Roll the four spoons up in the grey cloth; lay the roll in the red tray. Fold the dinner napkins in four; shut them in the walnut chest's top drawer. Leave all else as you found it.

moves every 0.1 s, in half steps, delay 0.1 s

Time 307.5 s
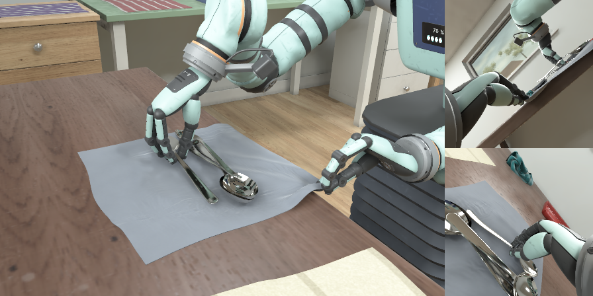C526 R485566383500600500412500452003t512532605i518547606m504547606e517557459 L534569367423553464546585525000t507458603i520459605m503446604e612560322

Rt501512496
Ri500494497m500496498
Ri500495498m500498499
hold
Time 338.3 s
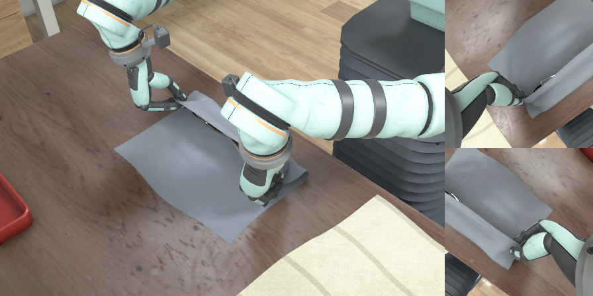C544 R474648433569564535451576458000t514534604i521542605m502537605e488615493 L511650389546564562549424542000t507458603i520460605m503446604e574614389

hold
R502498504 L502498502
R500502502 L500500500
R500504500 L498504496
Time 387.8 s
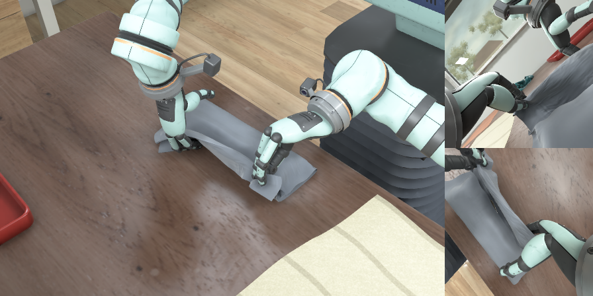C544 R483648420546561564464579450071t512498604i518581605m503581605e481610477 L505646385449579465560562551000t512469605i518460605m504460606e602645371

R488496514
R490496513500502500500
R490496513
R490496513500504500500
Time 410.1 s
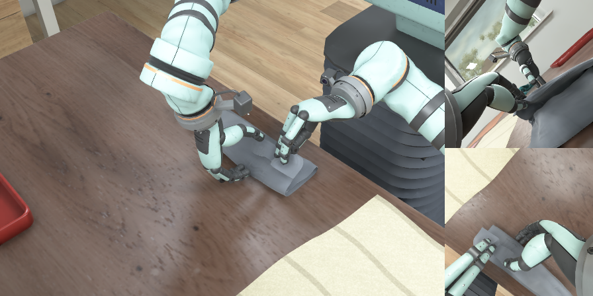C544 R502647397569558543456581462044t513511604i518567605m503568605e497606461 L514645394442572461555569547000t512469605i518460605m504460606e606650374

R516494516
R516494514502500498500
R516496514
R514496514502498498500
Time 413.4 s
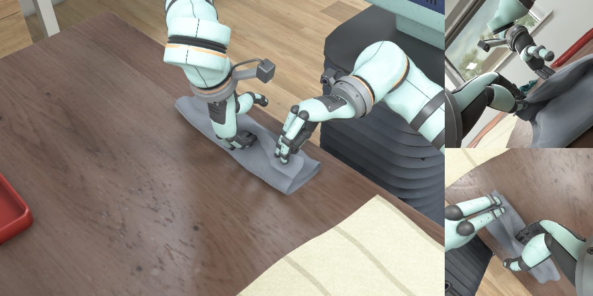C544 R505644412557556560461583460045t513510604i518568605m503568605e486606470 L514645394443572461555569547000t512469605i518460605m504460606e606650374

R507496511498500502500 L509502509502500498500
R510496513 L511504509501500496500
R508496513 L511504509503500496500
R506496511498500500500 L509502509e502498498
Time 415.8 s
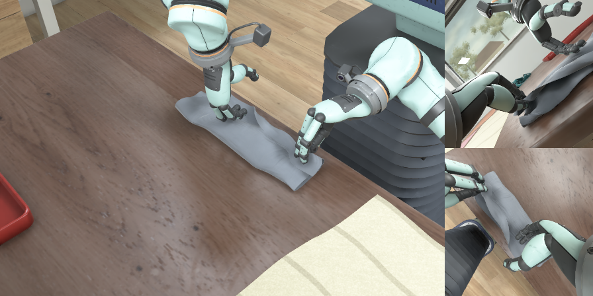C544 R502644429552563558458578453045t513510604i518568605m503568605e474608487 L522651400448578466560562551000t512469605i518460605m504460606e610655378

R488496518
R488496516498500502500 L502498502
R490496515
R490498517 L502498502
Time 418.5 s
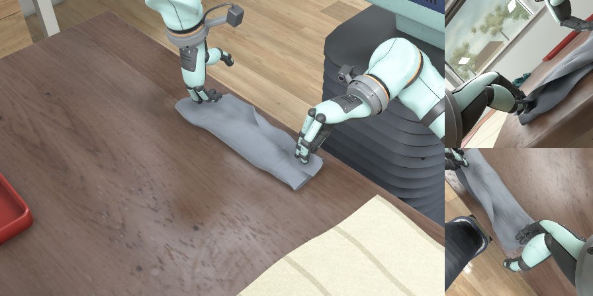C544 R492644440549567556456574450045t513510604i518568605m503568605e469609500 L522652400448578466560562551000t512469605i519460605m504460606e610655378

Lt501510499i499482501m500487499
Lt500513500i499483500m500486500
Lt500508500i499492499m500492500
Lt500503501i499498500m500496501
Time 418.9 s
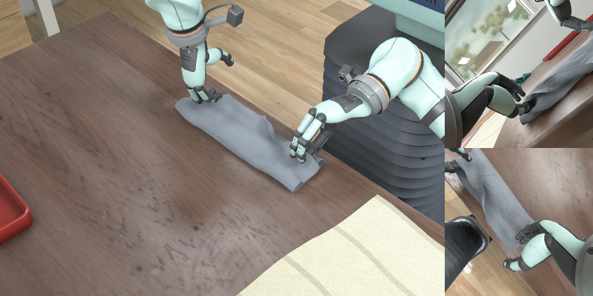C544 R492644440549567556456574450045t513510604i518568605m503568605e469609500 L522652400448578466560562551018t513476604i518444605m504446605e610655378

Li500501500
hold
L504496499
hold
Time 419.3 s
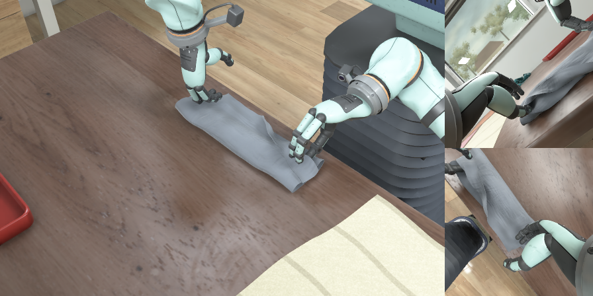C544 R492644440549567556456574450045t513510604i518568605m503568605e469609500 L522652400448578466560562551024t513479605i518442605m503442606e610655378

L504496501
L504496501
L504496499
L504496499
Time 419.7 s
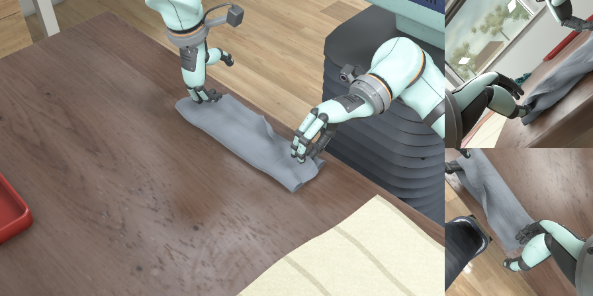C544 R492644440549567556456574450045t513510604i518568605m503568605e469609500 L523652400448578466560562551024t513479605i518442605m503442606e611655378

L504496499
L506494499
L508494497502500498500
L509494491503500496500e507488489
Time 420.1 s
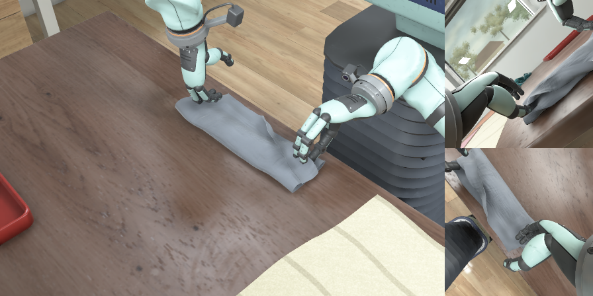C544 R492644440549567556456574450045t513510604i518568605m503568605e469609500 L524651399449579466560562551024t513479605i518442605m503442606e612655377

L512494486503500496500e512484484
L514494484505500493500e518500498
L516492482505500493500e525528523
L511488493505502495500e520576576
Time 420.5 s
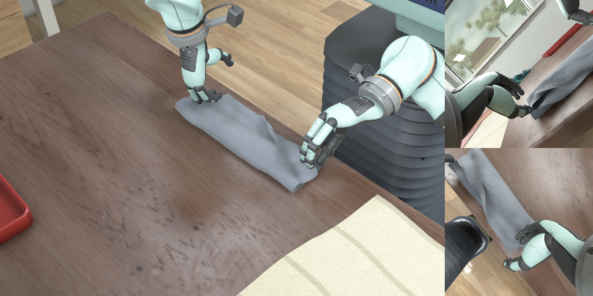C544 R492644440549567556456574450045t513510604i518568605m503568605e469609500 L526651396452582469563557553024t513479605i518442605m503442606e615654376

L511488493505502495500e506622655
L519492475505498491500e490608673
L518494471505494489500e470558623
L507488479508496487500e449518557
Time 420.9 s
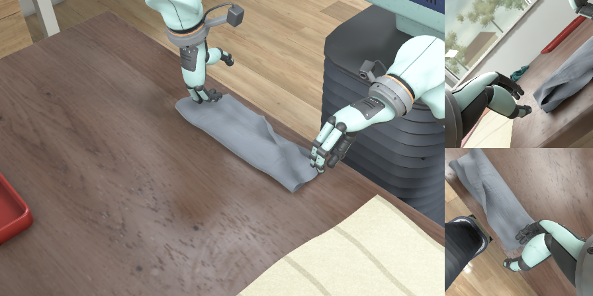C544 R492644440549567556456574450045t513510604i518568605m503568605e469609500 L530649392457586474566550555024t513479605i518442605m503442606e616674403

L498478484512498484500e429496511
L492472487514500482500e418482492
L491470489514500480500e414476493
L493470491512498482500e423474498
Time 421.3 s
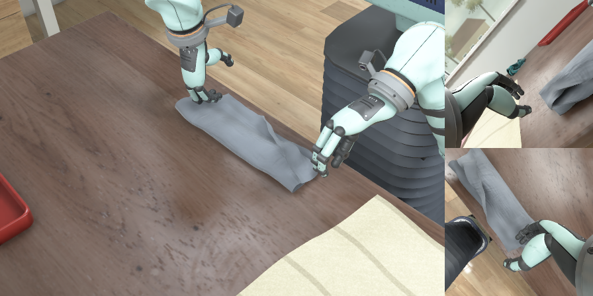C544 R492644440549567556456575450045t513510604i518568605m503568605e469609500 L529645388469593482572536560024t513479605i518442605m503442606e602675410

R502496502 L495478493508498487500e442480501
L498484496505500491500e464488501
Le486494498
hold
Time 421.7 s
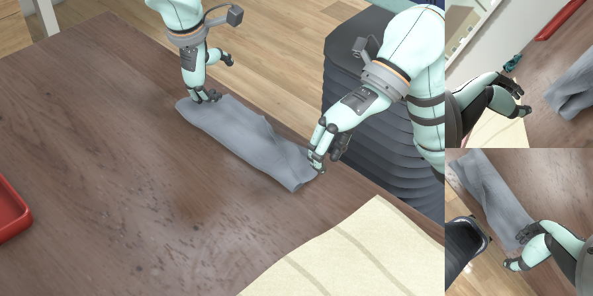C544 R492644440549567556456574450045t513510604i518568605m503568605e469609500 L528642387477597488574526562024t513479605i518442605m503442606e589671410

hold
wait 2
L504498499
hold
L502496500
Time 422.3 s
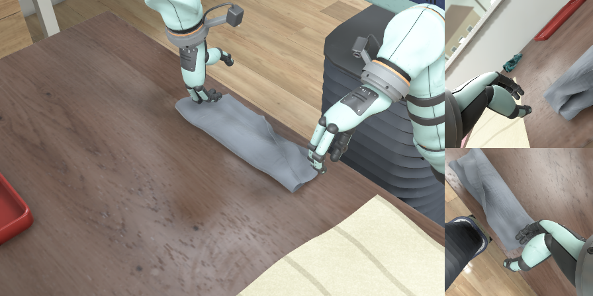C544 R492644440550567556456574450045t513510604i518568605m503568605e469609500 L529642387477597487574526562024t513479605i518442605m503442606e589671410

hold
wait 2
L502496502e519492457
Le538480418
Le546468403
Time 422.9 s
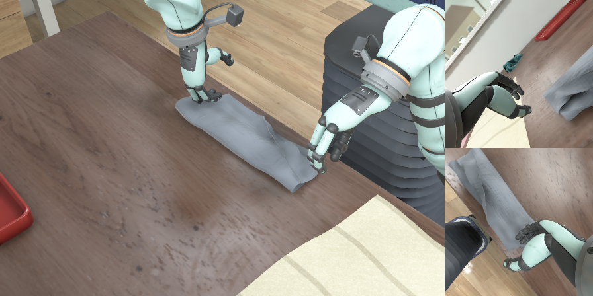C544 R492644440550567556456574450045t513510604i518568605m503568605e469609500 L528642387477597487574526562024t513479605i518442605m503442606e590670407

Le547456399
Le547442399
Le546430403
Le543418410
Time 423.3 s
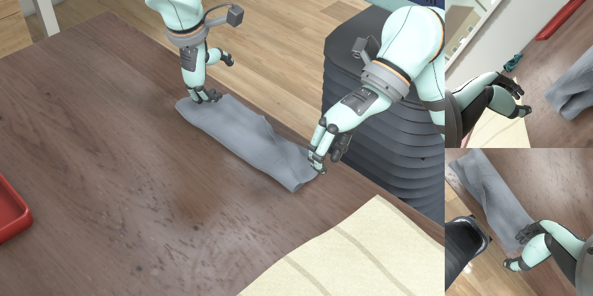C544 R492644440549567556456574450045t513510604i518568605m503568605e469609500 L528642387477596487574526562024t513479605i518442605m503442606e600661386

Le538410420
L501494504e533404431
Rt500499500m500501500 Le527402442
R500496502496504502500t500494500i500506500m500507500 L499494506504500498500t500506500i500494501m500494500e511428462
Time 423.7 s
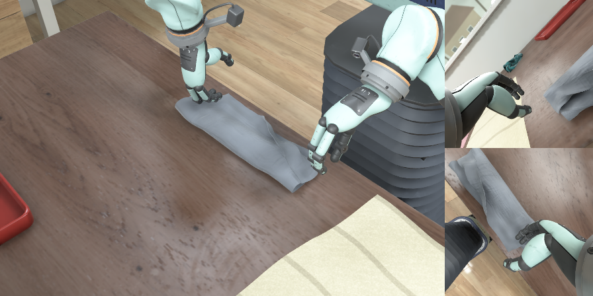C544 R492644440549567556456574450045t513510604i518568605m503568605e469609500 L528642387477596487574526562024t513479605i518442605m503442606e608642368

R500492502491506505500t500488500i500512500m500513500 L497494508509500495500t500511500i500488501m500488500e492464485
R500488502485510508500t500484500i500516500m500517500 L492492517517502490500t500516500i500484500m500484500
R500486502481512509500t500484499i500513500m500516500 L489488522522502485500t500518499i500482499m500482499
R502486504477514511500 L485486524524500483500t500519499i500482499m500482499e465466494
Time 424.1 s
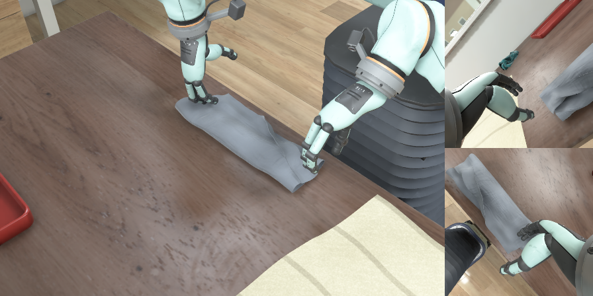C544 R492643440549573547449568447073t512497605i518582605m503582605e468609503 L527641389483598496575516564049t513491605i518429606m503429606e608630363

R502486504475516511500i500504499 L485488524524500483500t500517498i500485499m500484500e467464494
R502486502477514511500i500502499 L487486526524500485500i500491499
R500486502477514511500e499520522 L487488524524500485500i500496499m500495500
R502486502477514511500e499522522 L487488522524500483500
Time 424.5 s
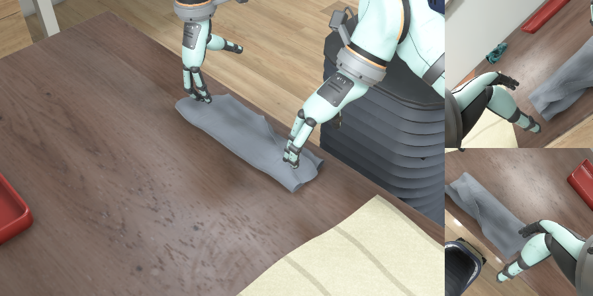C544 R492640439546584527438553442081t512490603i518588604m503589605e467612509 L524639395496599514576494565081t513510603i518411604m503411606e600622362

R504488501477512513500e501522520 L487490524522500483500
R504492501476508515500e502524518 L487494524517500488500
R504496499476504517500 L487498524513500490500
R504500499478502517500 L487502524513500488500
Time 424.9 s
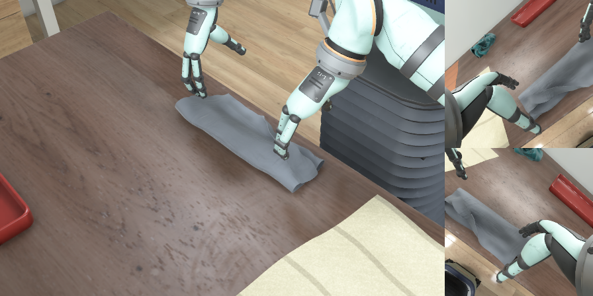C544 R492639438538592508429535439081t512490603i518589604m503590605e467616514 L521638400507595529574476563081t513510603i518411604m503411605e594618362

R506500499478502517500 L485502522513500488500
R506500499476500519500 L485502522511500491500
R506502499476500519500 L487502522511500491500
R506502499476502519500e511546511 L487502522511500491500
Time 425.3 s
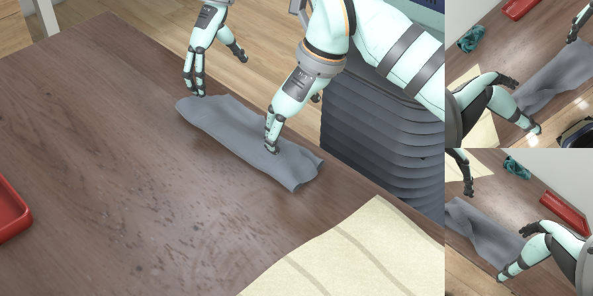C544 R492640437525596491425513435081t512490603i518589604m503590605e468622518 L518639405515591537571464560081t513510603i518411604m503411605e588616364

R506502499476502517500 L487502522511498491500
R506504499480500517500 L490504519511498491500
R506506499482500516500 L498504514509500493500
R508510499484500516500 L504504512505500495500
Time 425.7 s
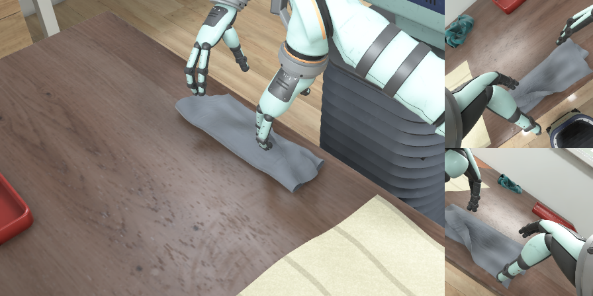C544 R493641436512596474424492436081t512490603i518589604m503590605e470631521 L516640410522587545567453557081t513510603i518411604m503411605e583616366

R508512499486500514500 L507504509503500496500
R506514499486500514500 L511506509503500496500
R506514499486500514500 L511506509503500496500e502514504
R506512499489500511500 L513504506504500498500
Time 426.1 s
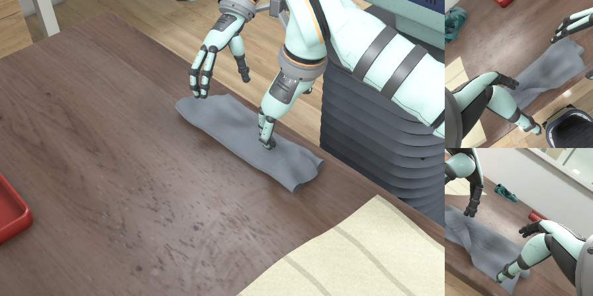C544 R493645436501593463426476438081t512490603i518589604m503590605e473639524 L517642412525584548566449556081t513510603i518411604m503411605e582616367

R506508499493500509500 L514502502504500498500
R504504499495500505500 L516502500
L518500498
L518498498
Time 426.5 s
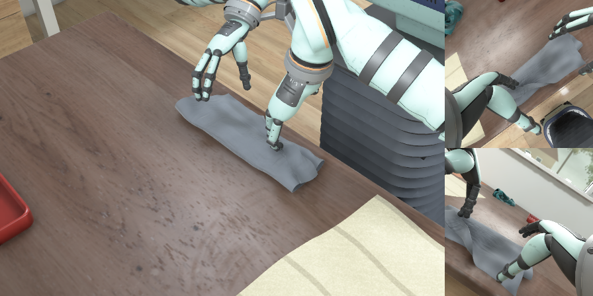C544 R494646435496591458427469439081t512490603i518589604m503590605e476643526 L520643412526583550565447555081t513510603i518411604m503411605e584618366

L518498498
L518498498
L518500498
L520500497
